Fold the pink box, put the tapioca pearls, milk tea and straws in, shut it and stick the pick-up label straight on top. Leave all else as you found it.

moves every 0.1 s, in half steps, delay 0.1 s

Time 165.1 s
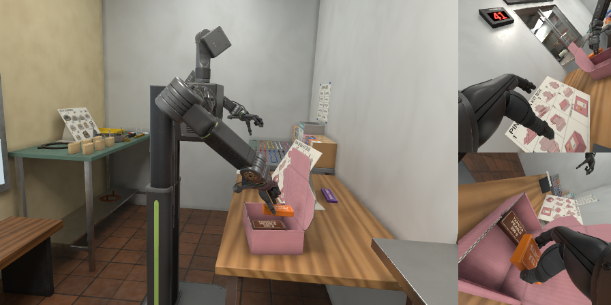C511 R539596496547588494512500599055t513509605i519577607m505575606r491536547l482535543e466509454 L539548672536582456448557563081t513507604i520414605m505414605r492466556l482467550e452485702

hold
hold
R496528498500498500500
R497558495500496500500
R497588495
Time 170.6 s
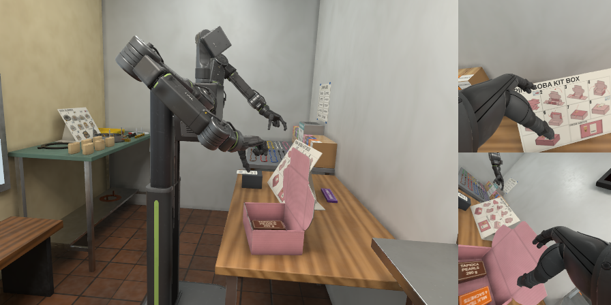C511 R520549484544583535563444554067t513499605i520579605m505579606r491534555l482533550e434480471 L567545665511583445402500480081t513507604i520414605m505414605r492466556l482467550e483462695

hold
hold
hold
hold
B500505497
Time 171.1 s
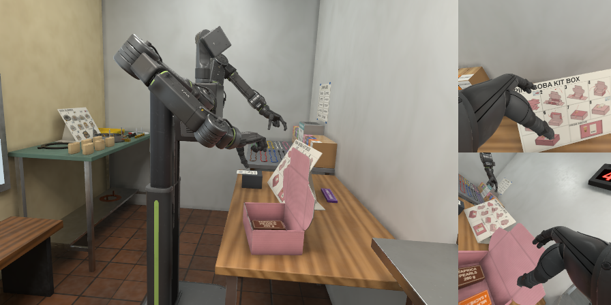C511 R520548483544582536564443552067t513499605i520579605m505579606r491534555l482533550e434480472 L567545665512583445402500479081t513507604i520414605m505414605r492466556l482467550e483462695

B500513491
B499523483
B499532477
B499541471
B499548466
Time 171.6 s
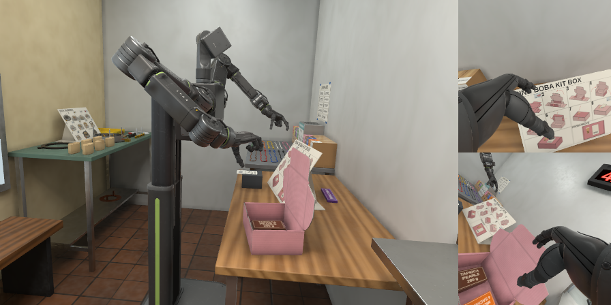C511 R515549490546582534566443548067t513499605i520579605m505579606r491534555l482533550e427480486 L572544669509583445401500485081t513507604i520414605m505414605r492466556l482467550e491462706

B499555460
B500560456
B500564453
B500567452
B500570450
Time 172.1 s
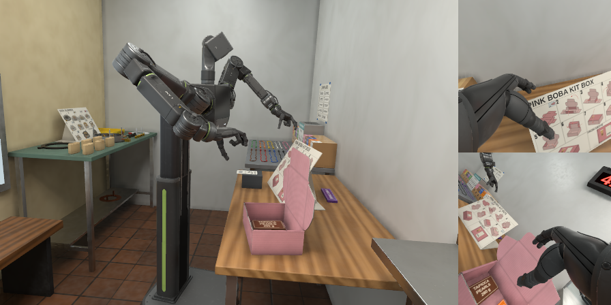C511 R504548513551582526573443538067t513499605i520579605m505579606r491534555l482533550e416480524 L587544681500583444400500500081t513507604i520414605m505414605r492466556l482467550e514462730

B500570450
B500569451
B500566453
B500562455
B500557458
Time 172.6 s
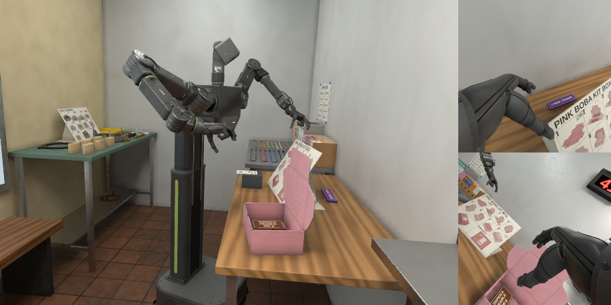C511 R496548542555582517578443524067t513499605i520579605m505579606r491534555l482533550e411480567 L607545693490583445402500518081t513507604i520414605m505414605r492466556l482467550e543462753

B500552462
B499545468
B499536474
B499527481
B500518487
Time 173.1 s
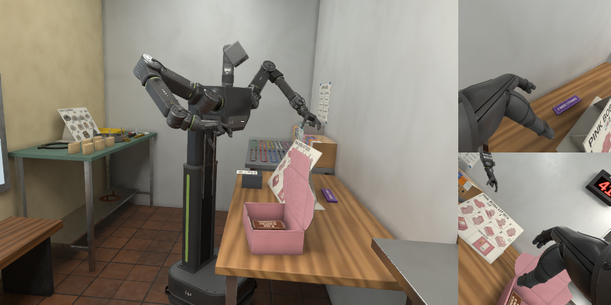C511 R493548562556582510581443515067t513499605i520579605m505579606r491534555l482533550e412480594 L622545698483583446404500529081t513507604i520414605m505414605r492466556l482467550e564462765

B500508494
hold
hold
hold
hold
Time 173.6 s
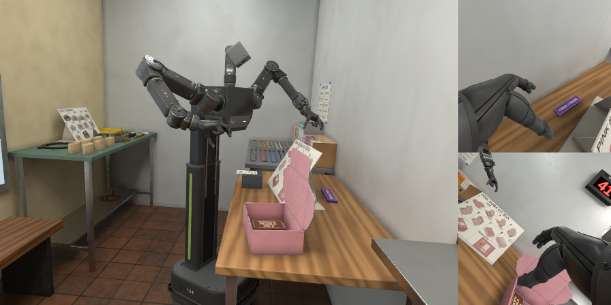C511 R493549563557582509581443513067t513499605i520579605m505579606r491534555l482533550e412480596 L624544697483583447405500531081t513507604i520414605m505414605r492466556l482467550e566462765

hold
hold
hold
hold
L491512508485496503500t500498500i500502500m500502500
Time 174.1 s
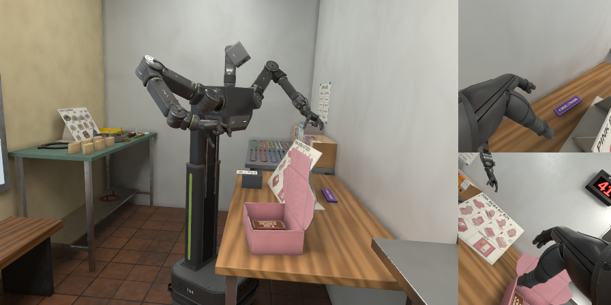C511 R493548564557582509581443513067t513499605i520579605m505579606r491534555l482533550e412480596 L624545698483583447405500531081t513507604i520414605m505414605r492466556l482467550e566462765

L487526516472494505500t500495500i500505500m500506500
L480538521460492508500t500495500i500505500
L481546518458492509500t500495500i500505500m500505500
L484554501462494509500t500496500i500502500
L490560482470496506500t500490501i500505501m500505500r500500498l500500499
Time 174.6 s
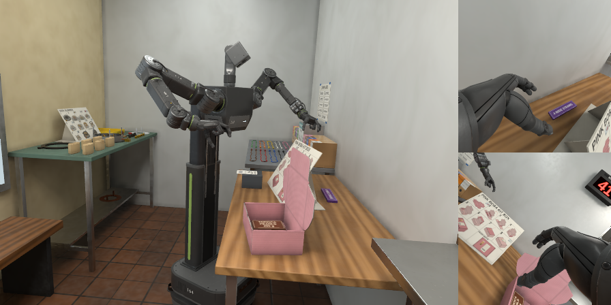C511 R493548564557582509581443513067t513499605i520579605m505579606r491534555l482533550e412480596 L621550700483570431404502526068t513501605i520420605m505421605r492466556l482467550e563479779

L501568458481498504500t500499500i500501500m500501500r500501500l500500501
L509576438492500503500t500502500r500500501l500500501
L519584417503500501500m500498500r500500501
L524590404512502499500
L528590392518504498500
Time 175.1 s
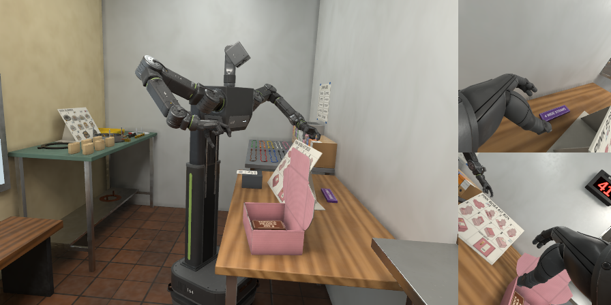C511 R493548564557582509581443513067t513499605i520579605m505579606r491534555l482533550e412480596 L622563691482562424403502525065t513500605i520422605m505422605r492466556l482467550e571506783

L533588388521504495500
L534588387522504493500
L536588389522502493500
L536590389520502494500
L533590388520502494500
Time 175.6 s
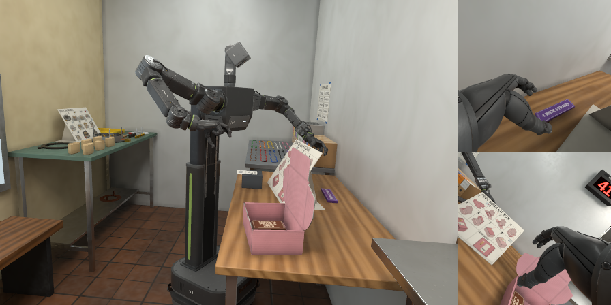C511 R493548563557582509581443513067t513499605i520579605m505579606r491534555l482533550e412480596 L629581670481572433404501528066t513500605i520422605m505421605r492466556l482467550e593517766

L531592389518502495500
L531592389518502495500
L531594389518502495500
L527590394518502495500
L519566422
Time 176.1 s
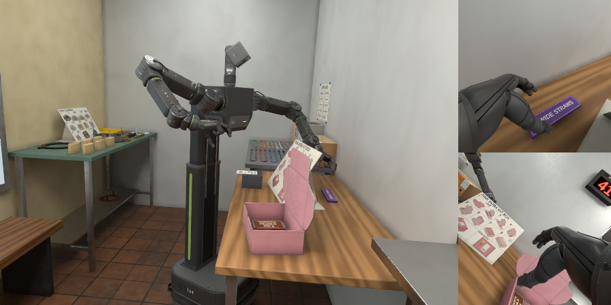C511 R493548563556582509581443513067t513499605i520579605m505579606r491534555l482533550e412480596 L635599649482580443405501530066t513500605i520422605m505421605r492466556l482467550e606527741

hold
L503516483
hold
hold
hold
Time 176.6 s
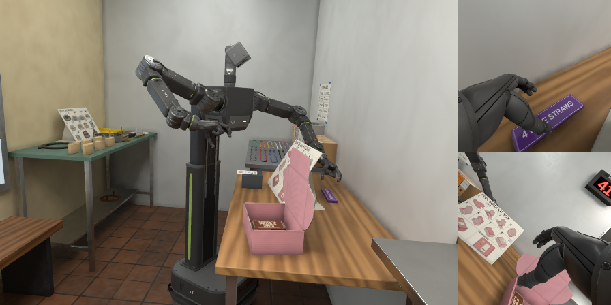C511 R493548563557582509581443513067t513499605i520579605m505579606r491534555l482533550e412480597 L637606641483583447405501531066t513500605i520422605m505421605r492466556l482467550e608530733

L499534503501500502500
L498564504
L498580504
L499578506
L498568504
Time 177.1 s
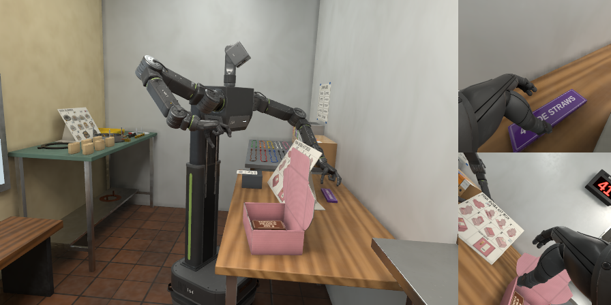C511 R493548563557582509581443513067t513499605i520579605m505579606r491534555l482533550e412480596 L637615642482583447405500531066t513500605i520422605m505421605r492466556l482467550e606537731

L498558504e486544483
L497540502e491530487
Le494516492
hold
hold
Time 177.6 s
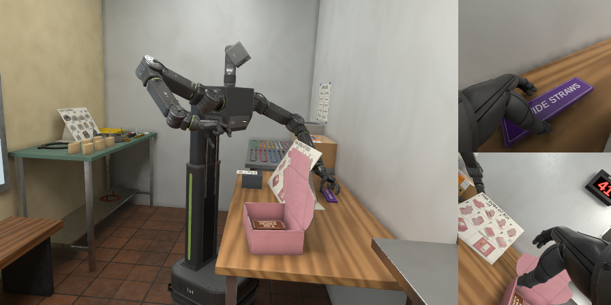C511 R493548563557582509581443513067t513499605i520579605m505579606r491534555l482533550e412480596 L637624642483583447405500531066t513500605i520422605m505422605r492466556l482467550e604542729

hold
hold
Lt500496500i500504500m500506501
hold
Li500504500
Lt500496500i500504500m499505500
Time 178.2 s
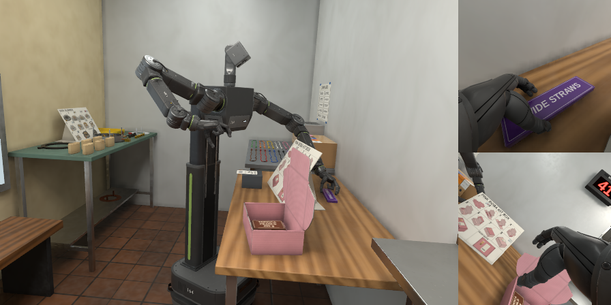C511 R493548563557582509581443513067t513499605i520579605m505579606r491534555l482533550e412480596 L637624642483583447405500531059t513497605i520426605m506425606r492466556l482467550e604543729

Lt500496500i500505500m499505500
hold
Lt500496500i500505500m500505500
Lt500496500i500505500m500505500
Lt499500500i500501500m500505500
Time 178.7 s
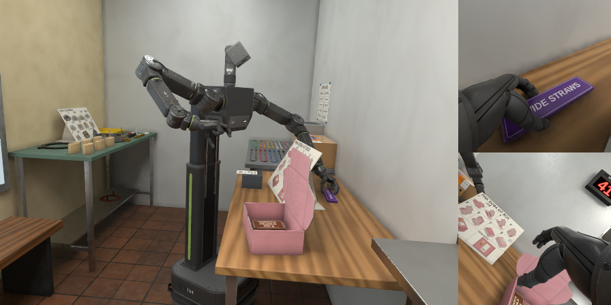C511 R493548563557582509581443513067t513499605i520579605m505579606r491534555l482533550e412480596 L637624642483583447405500531050t513493605i520431605m506429605r492466556l482467550e604543729

Lt500501500i500499500m499505500
Lm499505500
Lm499505500
Lm500506500
Lm500501500
Lt500493500i500503500m499502499r500500499l500500499
Lt500487499i500505499m499504498r500500497l500500498
Lt500485499i499507500m499506499
